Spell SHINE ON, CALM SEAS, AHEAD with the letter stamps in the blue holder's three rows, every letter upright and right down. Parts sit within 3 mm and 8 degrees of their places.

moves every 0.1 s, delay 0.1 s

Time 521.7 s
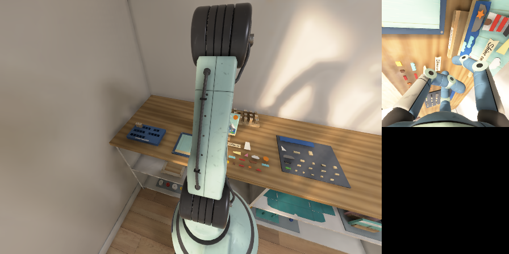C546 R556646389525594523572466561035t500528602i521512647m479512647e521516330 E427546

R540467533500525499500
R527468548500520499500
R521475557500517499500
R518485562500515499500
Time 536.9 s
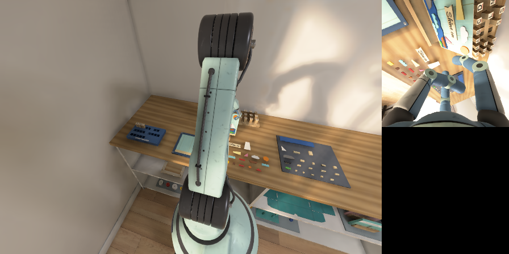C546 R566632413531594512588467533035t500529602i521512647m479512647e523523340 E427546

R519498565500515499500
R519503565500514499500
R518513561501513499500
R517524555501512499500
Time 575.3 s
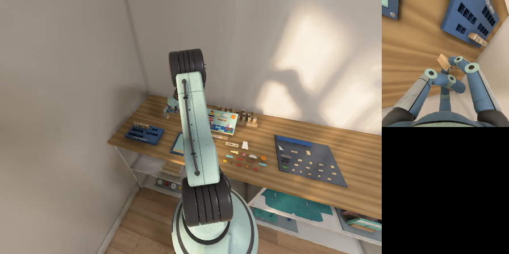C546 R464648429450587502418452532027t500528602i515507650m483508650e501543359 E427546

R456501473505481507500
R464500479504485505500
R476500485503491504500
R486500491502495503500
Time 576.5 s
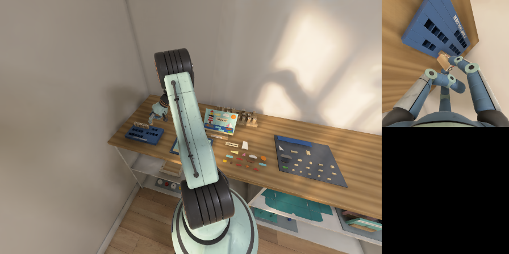C546 R443652416442581496419443509027t500528602i515507650m483508650e491542356 E427546

R499521499500507499500
R500523500
R500520501
R500514500
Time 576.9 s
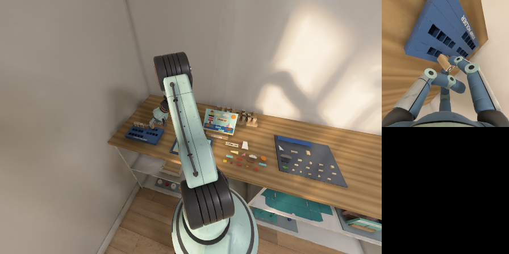C546 R443660416443582500419443514027t500529602i515507650m483508650e490545358 E427546

R500507499
hold
hold
R500501501
R500504501500500499500
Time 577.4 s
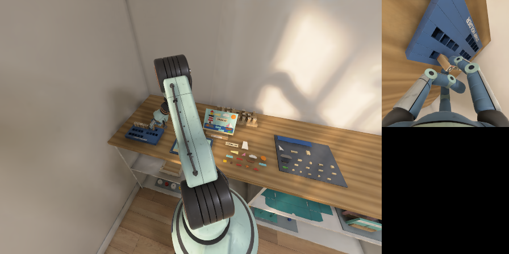C546 R443663416443582500419443514027t500528602i515507650m483508650e490547360 E427546

R500506501
R500507500
R500506500
R500504500
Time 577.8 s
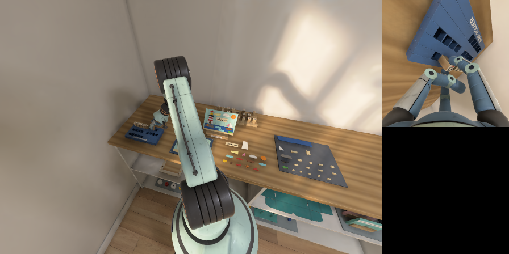C546 R443665417443582500418444514027t500528602i515507650m483508650e490549361 E427546

R500502500
hold
hold
hold
Ri504503500m498501500
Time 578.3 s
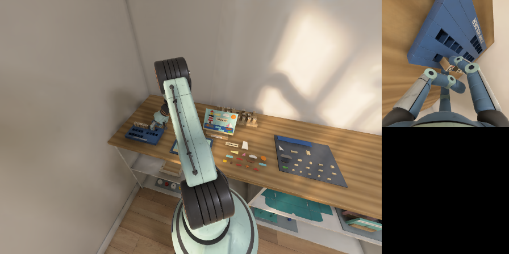C546 R443666417443582500418444514027t500529602i515507650m483508650e490549361 E427546

Ri507504500m496502500
Ri509505500m495503500
Ri505503500m497502500
Ri501501498m499502498
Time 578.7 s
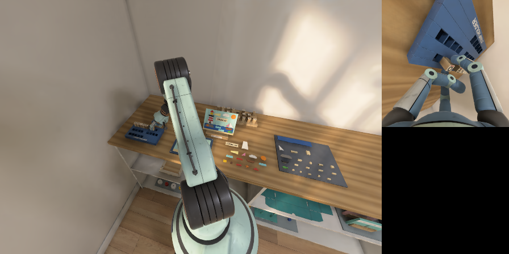C546 R443666417443582500418444514033t500528602i520511650m480510650e490549361 E427546

Rm499501498
Ri499500497m499501498
Rm499501498
hold
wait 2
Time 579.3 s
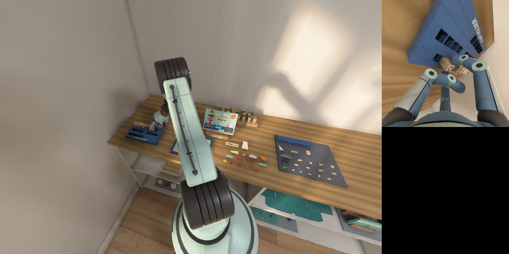C546 R443666417443582500418444514035t500528602i521512647m479512647e490549361 E427546

hold
R500495500
R500488500
R502478500500501500500
R507470501500504499500
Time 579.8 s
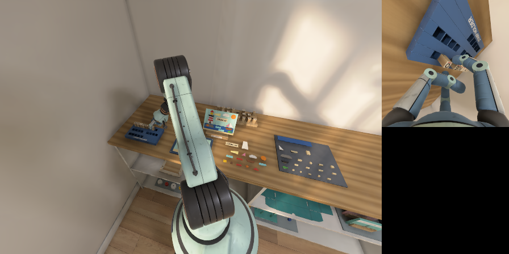C546 R443662417443582500418444514036t500528602i521512647m478512647e490548360 E427546

R520465505498509497500
R535467507496514496500
R547471510495518495500
R555477512493522494500
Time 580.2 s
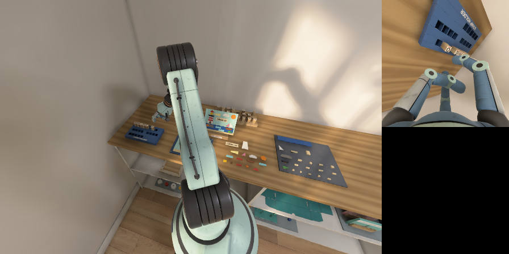C546 R454648419448585506420448529036t500528602i521512647m479512647e495537353 E427546

R557480513492524494500
R558482513492525494500
R559483513493527493500
R560484513493528492500
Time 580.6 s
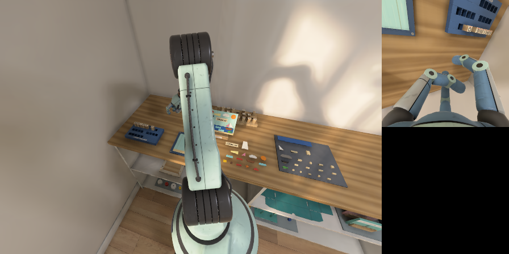C546 R480639425459590513433460562036t500528602i521512647m479512647e504530349 E427546

R559486513494529492500
R559488514495530493500
R559490514495531493500
R560492514496531492500
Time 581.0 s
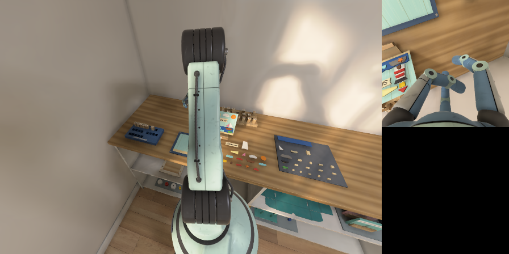C546 R509633431478595520468474591036t500529602i521512647m478512647e514527346 E427546

R561494514497532492500
R561496514498533493500
R561498514500533493500
R561499515501533492500
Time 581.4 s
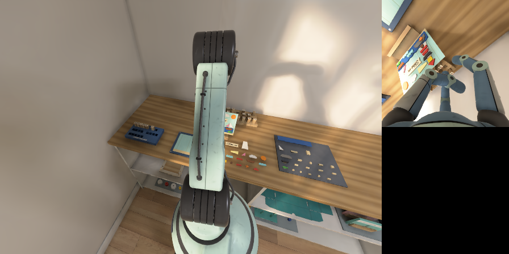C546 R533631436496597522508478597036t500528602i521512647m478512647e519529348 E427546

R560501515502532492500
R561503515504532492500
R561505514506531493500
R560507514507530493500
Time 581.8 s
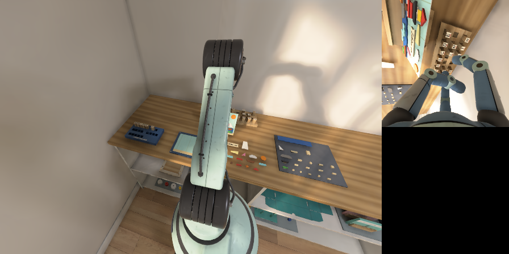C546 R561631442517596522549472582036t500529602i521512647m478512647e526535352 E427546

R560511514507529493500
R559514514508528493500
R560518514509526493500
R557522514510524493500
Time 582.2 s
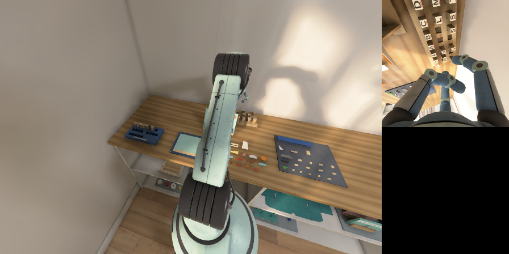C546 R591637449537590521577457547036t500528602i521512647m478512647e538549361 E427546

R554526513510522493500
R550528512510519494500
R543525510509515495500
R534520508508511495500
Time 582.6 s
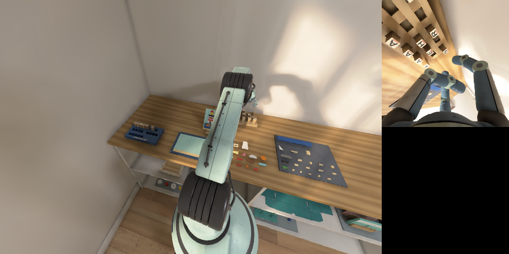C546 R611646453549585520583448519036t500528602i521512647m478512647e545563365 E427546

R522514505506507496500
R512509504504504498500
R505504503
hold
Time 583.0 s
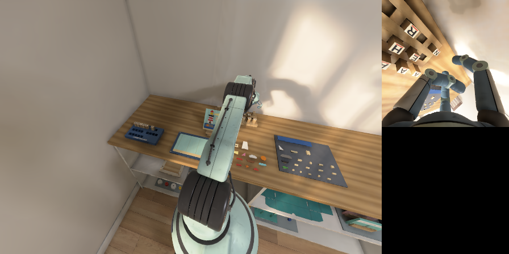C546 R620651455554581521582443506036t500528602i521512647m478512647e550574368 E427546

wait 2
R500500500
hold
R500502500
R500507500
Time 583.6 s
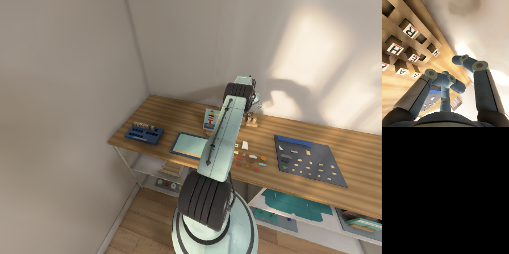C546 R620651455554581521582443507036t500528602i521512647m478512647e550574368 E427546

R500515501
R501524501501500500500
R501528500
R500525500
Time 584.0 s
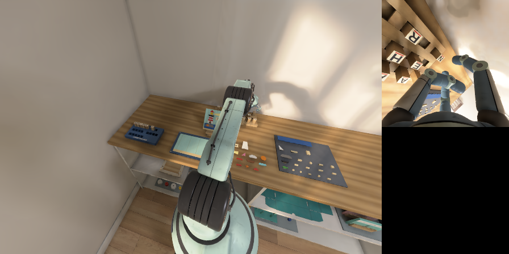C546 R620660456554581522582443506036t500528602i521512647m478512647e551580369 E427546

R499521500
R499515500
R500509500
hold
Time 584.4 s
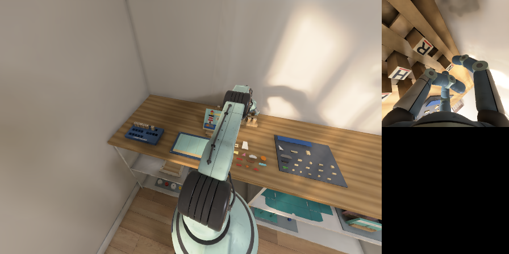C546 R620667456555581522582443506036t500528602i521512647m478512647e551584369 E427546

hold
hold
Ri496498501m504498501
hold
hold
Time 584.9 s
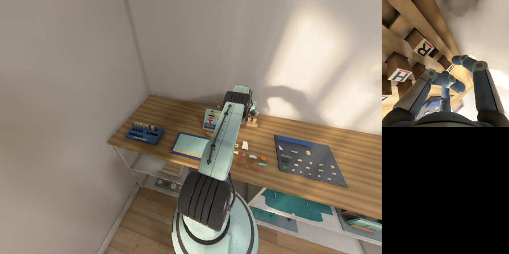C546 R620667456555581522582443506034t500528602i520511648m480511647e551584370 E427546

Ri496498501m504498501
Ri496498500m504498500
Ri496498500m504498500
R500501500i496498500m504498500
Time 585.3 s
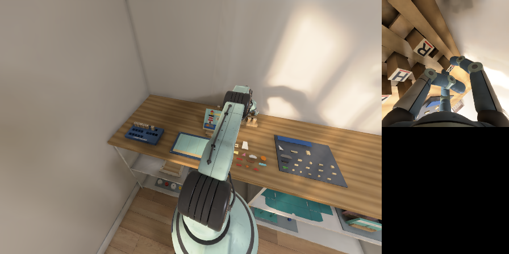C546 R620667456555581522582443506028t500529602i517509649m483510648e551584369 E427546

hold
Ri496499500m504498500
Ri494498499
Rm505499500
hold
R500500500
R500495500
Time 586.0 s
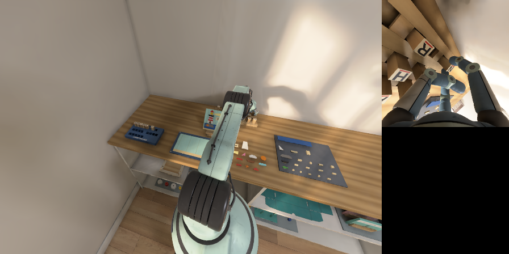C546 R620667456555581522582443506027t500529602i516509650m484508650e551584370 E427546

R500489500
R500476500
R497466501499498501500
R483465502496493502500
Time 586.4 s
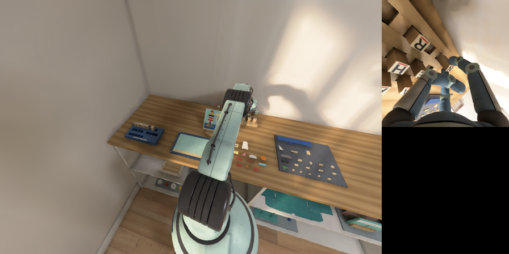C546 R620660456554581522582443507026t500528602i515508650m484508651e551578368 E427546

R467469503494487502500
R451478504491482503500
R442488505489479504500
R438495506488476505500
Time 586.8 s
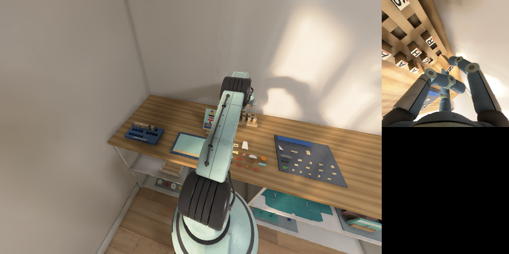C546 R603648457546585524580448530026t500528602i515508650m484508651e542564367 E427546

R437498506488474505500
R437498506489472505500
R437498506491471505500
R437498506492470506500
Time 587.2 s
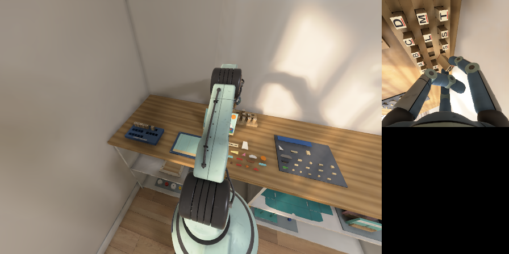C546 R576647460531592525563461567026t500528602i515508650m484508651e532557367 E427546

R437499505493468506500
R437498506494467505500
R437499506496466505500
R437499506498466506500
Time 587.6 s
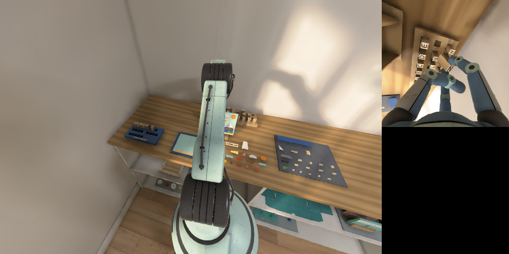C546 R551647462514596526532471590026t500528602i515508650m484508651e526555367 E427546

R438499504499466506500
R440499496499466506500
R441500486499466507500
R445502475499468508500
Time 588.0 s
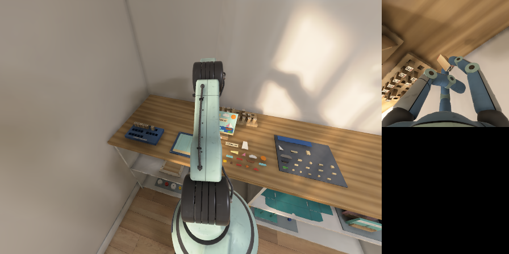C546 R523646462493596525485474595026t500529602i515508650m484509651e518553367 E427546

R447502468499468508500
R448503465500469508500
R448503465501470509500
R448503465502471509500
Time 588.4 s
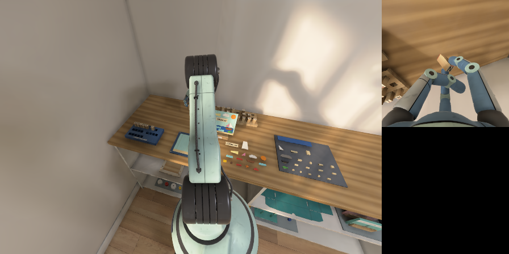C546 R496647448470594516442469575026t500528602i515508650m484509651e510545362 E427546

R448503464502473509500
R448503464503474509500
R448503465504475510500
R449503466504477509500
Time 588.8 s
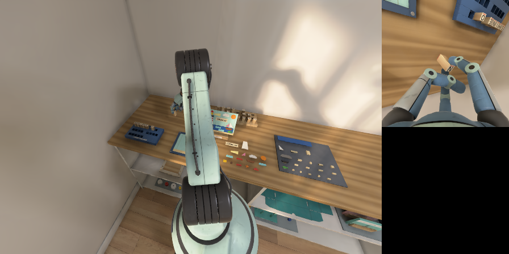C546 R472648432454589504422457545026t500529602i515508650m484509651e503542359 E427546

R452503468504479508500
R459502472504482507500
R467502477503486506500
R478501485501491504500
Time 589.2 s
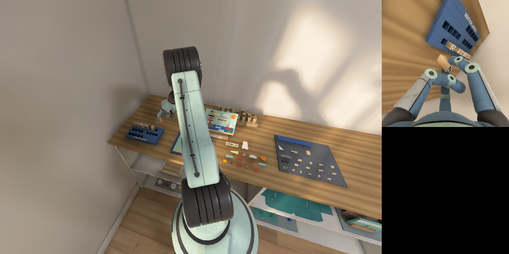C546 R455648420445583496418447520026t500528602i515508650m484509651e497541357 E427546

R487501492500495502500
R494500497
R498500499
hold
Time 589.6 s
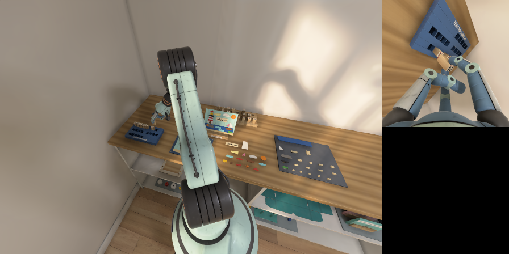C546 R447649415443581492418444512026t500528602i515508650m484509651e494541356 E427546

hold
R501503500501502500500
R501507499501505499500
R501511498501508499500
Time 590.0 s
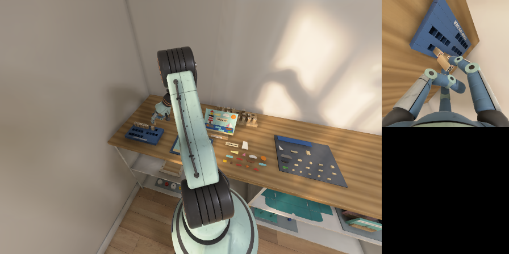C546 R448650415442582494419444513026t500528602i515508650m484509651e494541356 E427546

R500515499502510498500
R500521499501507498500
R500524499
R500520500
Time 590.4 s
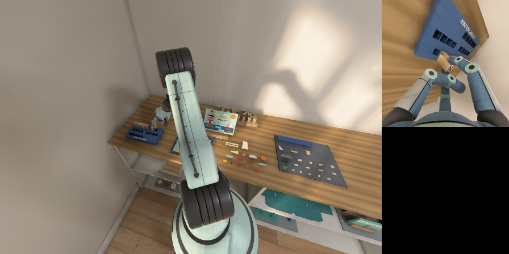C546 R448659415444583501419445522026t500528603i515508650m484509651e493543357 E427546

R500514500
R500507500
R500502500
hold
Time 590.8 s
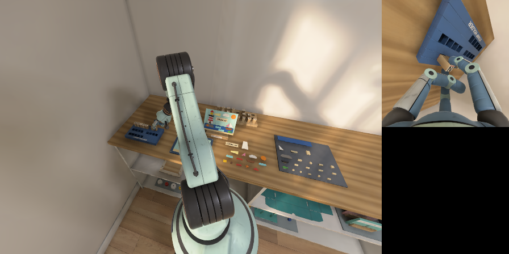C546 R448662415444583501419445521026t500529602i515508650m484509651e492545359 E427546

hold
R500502500
R499504500500500501500
R499506500
R500507500
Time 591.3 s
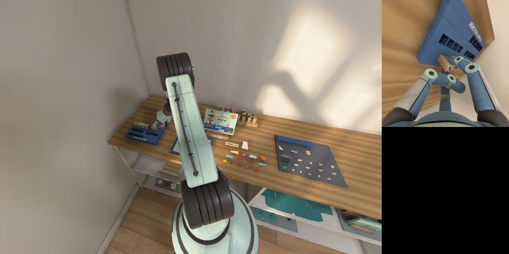C546 R448663415444583501419445522026t500528602i515508650m484509651e492546359 E427546

R500506500
R500505500
hold
hold
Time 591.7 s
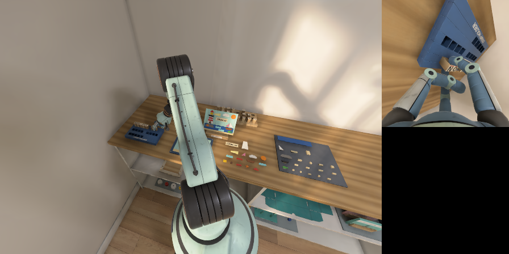C546 R448666415443582501420445521026t500528602i515508650m484509651e492547360 E427546

hold
Ri506504500m497502500
Ri508505500m495503500
Ri507504499m494504499
